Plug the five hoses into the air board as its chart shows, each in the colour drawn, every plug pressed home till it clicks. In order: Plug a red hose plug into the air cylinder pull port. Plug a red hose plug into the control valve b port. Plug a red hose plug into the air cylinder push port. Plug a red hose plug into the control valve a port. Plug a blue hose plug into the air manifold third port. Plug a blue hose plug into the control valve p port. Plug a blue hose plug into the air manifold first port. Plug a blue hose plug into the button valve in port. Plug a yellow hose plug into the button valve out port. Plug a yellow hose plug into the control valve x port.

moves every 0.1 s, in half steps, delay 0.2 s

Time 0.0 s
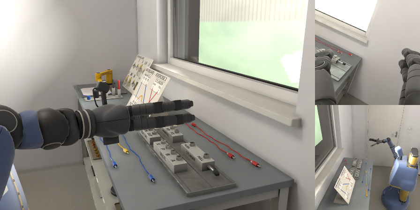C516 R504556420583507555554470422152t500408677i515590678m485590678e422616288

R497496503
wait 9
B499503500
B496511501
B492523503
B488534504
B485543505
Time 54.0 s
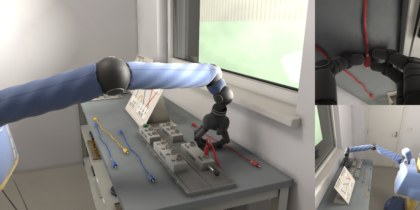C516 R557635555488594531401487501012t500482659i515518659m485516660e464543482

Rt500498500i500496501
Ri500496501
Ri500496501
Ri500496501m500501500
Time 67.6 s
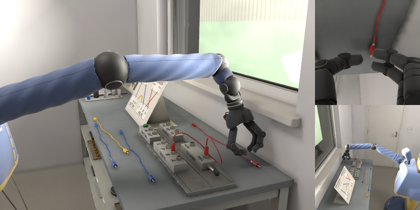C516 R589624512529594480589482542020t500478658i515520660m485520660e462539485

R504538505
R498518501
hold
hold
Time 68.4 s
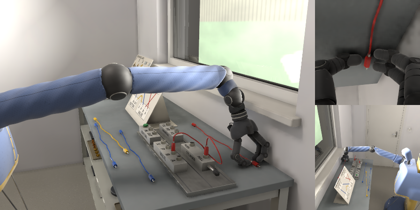C516 R593634513529594480589481542017t500480657i515520660m485520660e465549492

Ri500495500m500495500
Rt500502501i500495500m500495500
Rt500502501i500495500m500495500
Rt500503500i500495500m500495500
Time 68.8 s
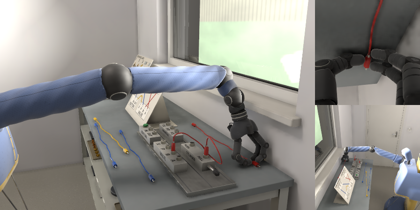C516 R593634513529594480589481542009t500483658i515515660m485515660e465549492

Rt500498500i500495500m500500499
Ri500495500m500500499
Ri500495500
Ri500495500
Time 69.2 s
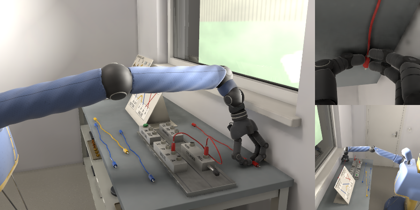C516 R593634513530594481589481542007t500483659i515511660m485513660e465549492

Ri500495500
hold
Ri500496500
Rt500505498i500499499m500497499
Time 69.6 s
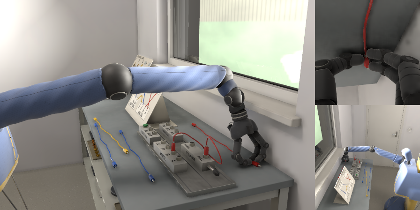C516 R593634513530594481589481542006t500482658i515507660m485514660e465549491

hold
hold
hold
Rt500503499i500498500
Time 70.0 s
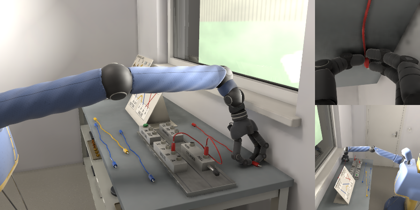C516 R593634513530594481589481542005t500483658i515506659m485514660e465549491

hold
hold
hold
hold
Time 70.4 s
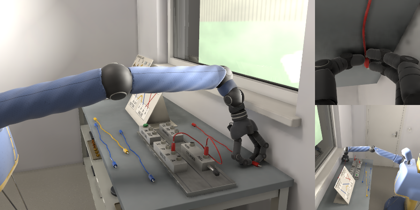C516 R593634513530594481589481542005t500483658i515506659m485514660e465549491

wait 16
R496496502
hold
hold
Rt500505498i500497498m500496498
hold
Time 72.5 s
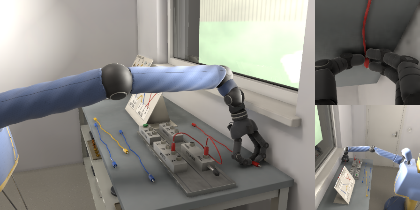C516 R593634513529594481589481542005t500483658i515506660m485513660e465549492

R496500500t500502499i500502499m500499499
Rt500497500i500510500m500505500
Rt500493500i500515500m500509500
Rt500492501i500514501
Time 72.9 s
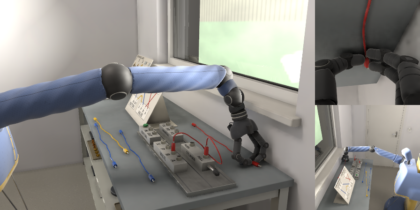C516 R593634513530594480589481542004t500483658i515507660m485514660e465549491

Rt500493502
Rt500495501
Rt500495501i500501500
hold
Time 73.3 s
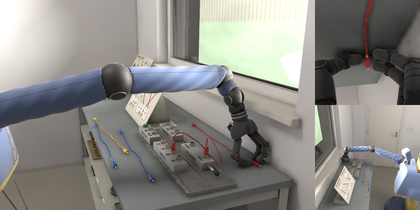C516 R593634513529594480589481542021t500478658i515521660m485522660e465549491

hold
Rt500497502
R497500499
R498498496t500498503
R500500496
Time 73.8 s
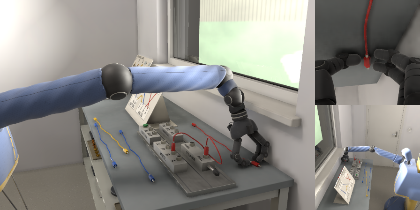C516 R593634513529594481589481542025t500475658i515523660m485522660e465549492

R500502496t500499502
hold
Rt500499502
Rt500500502
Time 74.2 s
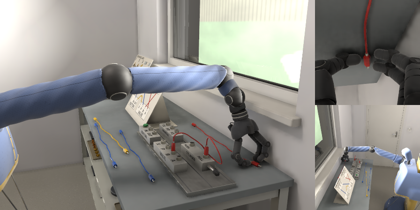C516 R593634513529594481589481542025t500475659i515523660m485522660e465550492

hold
Rt500503501i500496500m500496500
Rt500504500i500495500m500495500
Rt500504500i500495500
Rt500503500i500495500m500495500
Rt500502501i500495500m500495500
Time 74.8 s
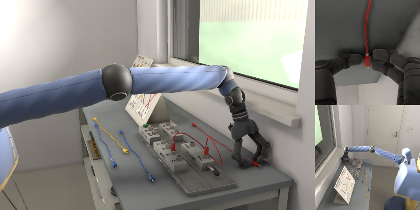C516 R593634512529594480589481542018t500479658i515519660m485519660e465550492

Rt500502501i500495500m500495500
Rt500503501i500495500m500495500
Rt500504500i500495500m500495500
R498500501500500500500t500499500i500495500m500500499
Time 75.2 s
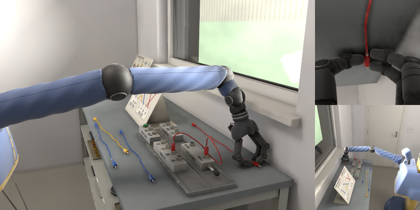C516 R593634512529594481589481542009t500482658i515514660m485514660e465550492

Rt500498500i500495500m500500499
R496500500t500503498i500498499m500496498
hold
hold
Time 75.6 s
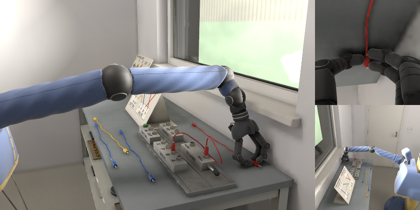C516 R594634513529594481589481542007t500482658i515509660m485514660e465550493

hold
hold
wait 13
R493484499
R488466497
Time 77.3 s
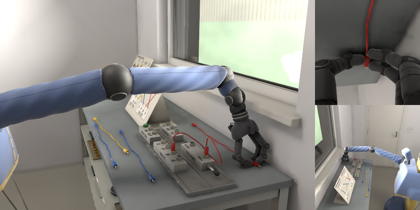C516 R593634513529594481589481543006t500483658i515510660m485513660e465550492

R473446493t500504499i500498499m500496498
R457436487500498500500
R446430483496486500500t500505498i500497499m500495498
R442432489491472500500t500506497i500496498e474428428
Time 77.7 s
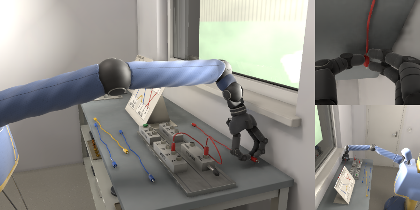C516 R590626511530593480588481543006t500483658i515510660m485513660e464544487

R445440505482454499500m500494497
R452448520474438501500t500507497i500495497m500493497
R458460532470432501500
R464466541469432499500t500508496e475450494
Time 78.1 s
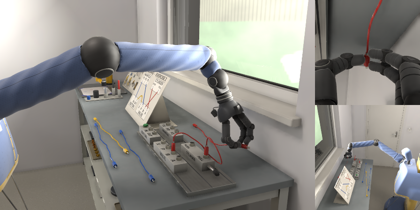C516 R578613511536591480573486567005t500484659i515510660m485513661e457527470

R466470546467432500500i500494497m500492496e476452509
R467472552463432501500
R470478555461434500500t500509495i500493496m500491496e490480516
R474480554460438499500e496488515
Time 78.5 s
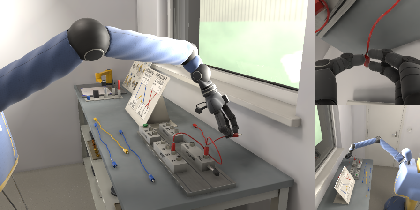C516 R571607519547585479530507595005t500484659i515510660m485513661e451514467

R475486555458438499500t500510494i500492495m500490495e497490521
R476482559456438500500e497494523
R476482559453440499500e505508520
R480482557451442498500t500512493i500491495m500489494e503504527
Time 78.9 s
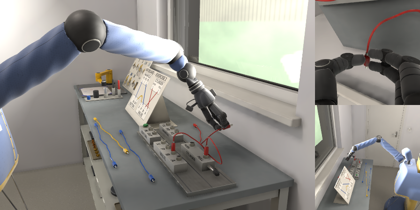C516 R566603531558578477484538591005t500484659i515510661m485513661e448508471

R483486558449442499500
R485482559447444500500e496492550
R491484561445446499500t500513492i500490494m500487493e503504551
R502488556445450499500
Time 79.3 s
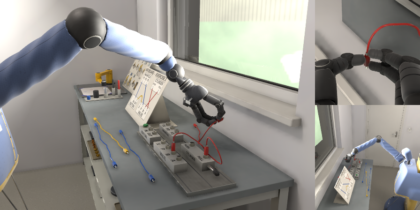C516 R563600544568569477450567555005t500484659i515510661m485513661e447506477

R514490544443450500500t500514492i500489493e505512546
R513488529441452501500e507514530
R488490503438454500500t500515491i500488493m500486492e500500504
R458486484437456498500e493486479
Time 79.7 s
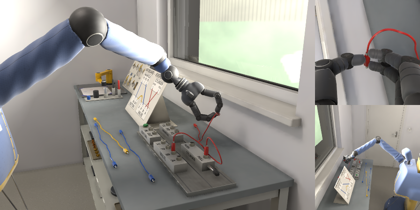C516 R565597554577560477439579501005t500484659i515510661m485513661e446506488

R442486474436458499500
R440490475435460501500t500516490i500487492m500484492
R441490476433462502500
R442492474432466500500t500517489i500486491m500484491
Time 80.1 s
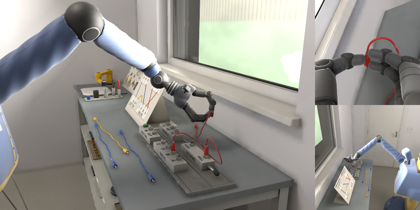C516 R556595551585548477448566445005t500484659i515510661m485513661e444502486

R442492474432468500500e465460525
R442490474434472499500t500518488i500485490m500483490e464460527
R432488467445478501500e466462518
R425494460462486500500t500519487i500484490m500482489e470468507
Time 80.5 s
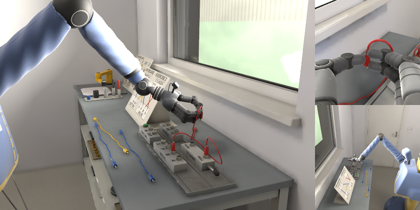C516 R544593545591536478467527409005t500484659i515510661m485513662e436492489

R431514450480494500500
R450538448
R492554462t500521487i500483489m500481489
R528560480
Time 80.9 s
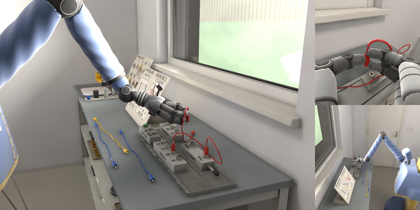C516 R529595535593531479477504403004t500484659i515509661m485513662e429484489

R538552492t500519487i500484489
R526536495500502500500t500516490i500486491m500483491
R510514498t500518488i500484490m500482490
Rt500516490i500487491m500484491
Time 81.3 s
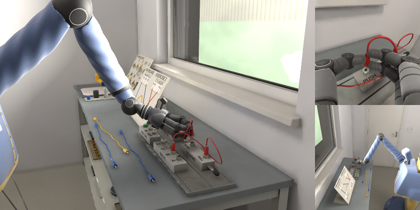C516 R535607531592531478476504403004t500485660i515510662m485513662e435491489

R498496501
hold
hold
R499498503
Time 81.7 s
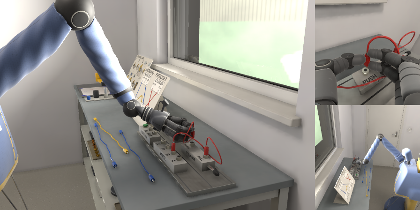C516 R535608530592531478475504403004t500485660i515510662m485513662e437493489

Re502502504
R499498503
hold
hold
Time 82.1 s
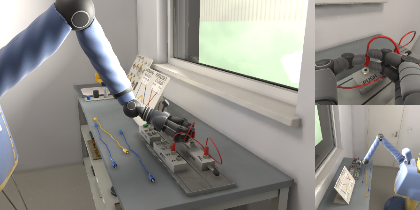C516 R536608531592531478475504403004t500485660i515510662m485513662e437493489

hold
R494500505496498500500
R488502508493498499500
R492502506495500498500
R497502503
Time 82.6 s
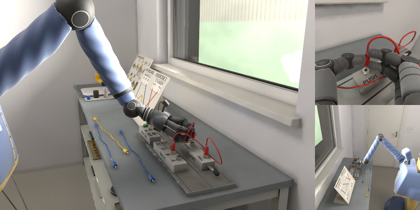C516 R535609531593530478476502403004t500485660i515510662m485513662e437493492

R503506501
R504508500
R500510500
R496508502
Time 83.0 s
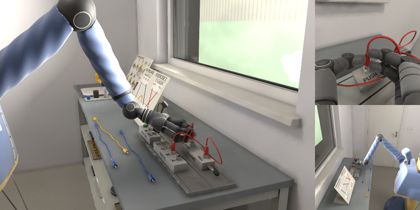C516 R535610531593530477476501403004t500485660i515510662m485513662e437494493

R496508502t500518489i500485490m500483490
Rt500519487i500484489m500481489
R497502499t500521486i500482488m500480488
hold
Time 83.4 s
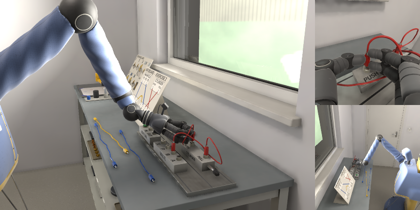C516 R535612532593529477476501403004t500485660i515510662m485513662e439496494

R497502499
R497508499
R497514499
R497516499
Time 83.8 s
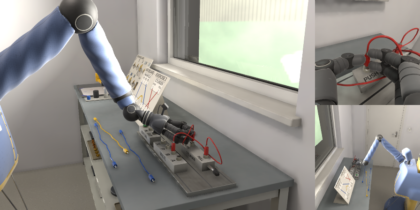C516 R536612532593529477476501403004t500485660i515510662m485513662e439496494

R497520499
hold
hold
hold
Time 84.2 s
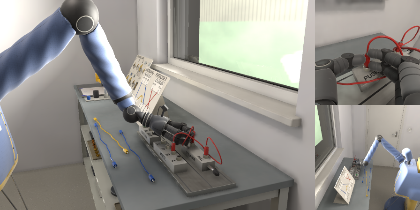C516 R535614532593529477476501403004t500485660i515510662m485513662e440498495

R499508498
R499506498t500517488i500486490m500484490
R499500498t500507495i500497495m500494495
R497496499t500498499i500506498m500503498
R487486501t500496499i500508498m500505498
R476474504i500508500
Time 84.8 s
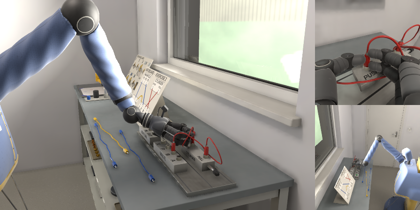C516 R535614532593529477476501403005t500484659i515510661m485513662e440498495

R465458514500502500500t500497500i500505500e477472508
R461456525503504503500t500499500i500502500m500501500e473470512
R471464537513514509500
R484476547525524517500i500499500
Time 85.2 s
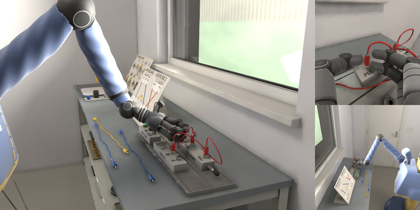C516 R530608533593530477475501403015t500481658i515518660m485518660e436493495

R496488550532530523500
R503492549533530524500
R505494550533530524500
R507496549535530524500
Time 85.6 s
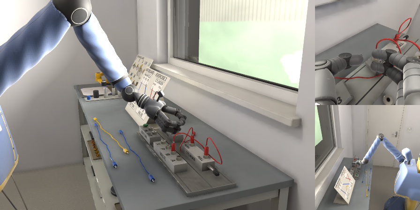C516 R527605543582547469457515411015t500480658i515518660m485518660e434490495

R508498547534530522500
R509498544534530522500e512514512
R510500546535532524500e504508523
R509496549535530524500e514520511
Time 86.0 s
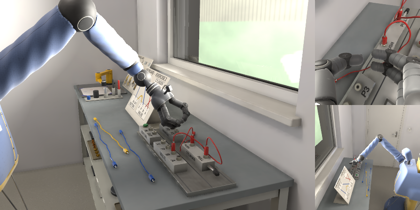C516 R529605553565569467435527429014t500480658i515517660m485518660e437495494

R510500546535530524500
R513500543535530524500
R512504541535530524500
R512504541535530524500
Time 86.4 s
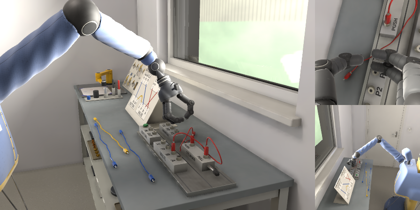C516 R531606563544586474416529455014t500480658i515517660m485518660e440498497

R512506541534532522500
R512508541534530522500
R514510540537530523500e532548488
R515512537535530524500e525542487
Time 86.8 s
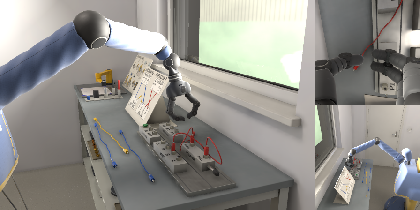C516 R533608572523597490404521483014t500480658i515517660m485518660e447508495

R513514538535532524500e528550480
R515518537536532521500
R518522534536530521500
R518526534533528520500
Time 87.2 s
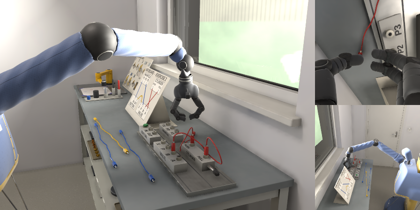C516 R536612581506599512401505510014t500480658i515517660m485518660e453517492

R517528538522518514500
R514528540511508506500
R506516528505504502500
hold
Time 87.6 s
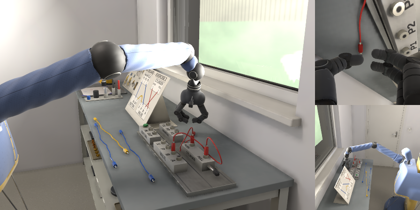C516 R540618590497595531404489526014t500480658i515517660m485518660e459531487

hold
hold
R497500503
hold
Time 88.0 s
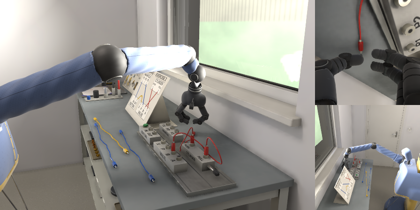C516 R541619591497595532404488527014t500480658i515517660m485518660e460534488

hold
R496498502
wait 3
R504520498498502501500t500496500i500505500m500505500
R510542493496504500500
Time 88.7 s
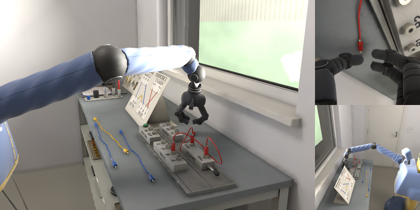C516 R541620592497595532404488527014t500480658i515517660m485518660e460534488

R515554495496506500500t500496500m500504500
R514550498496506502500
R506544499
R500534500
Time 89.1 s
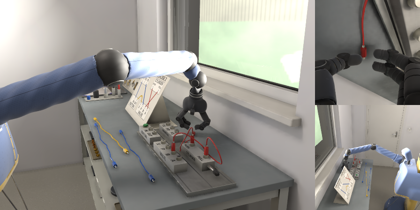C516 R543628591497595530405488529022t500477659i515522660m485522660e462538490

R497516499
hold
hold
Rt500505501i500496500m500496500
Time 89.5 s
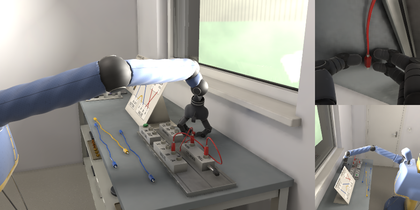C516 R544635591497595530406487531023t500476658i515522660m485522660e463543491

R496498502i500495500m500495500
hold
Rt500503500i500495500m500495500
Rt500503500i500495500m500495500
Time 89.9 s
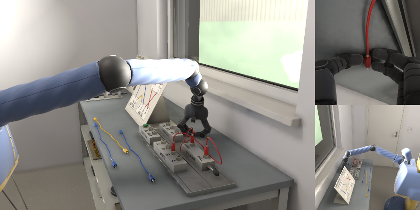C516 R544635591497595530406488531016t500481658i515519660m485519660e463543491

Ri500495500m500495500
Rt500503500i500495500m500495500
Rt500499500i500496501m500500499
Ri500495501
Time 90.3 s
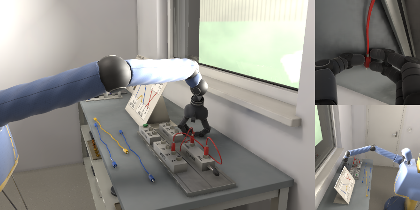C516 R544635591497595530406487531008t500483659i515513660m485515660e463543491

Ri500495500m500500499
Ri500495500
Rt500501500i500499500
Rt500505498i500498499m500498499
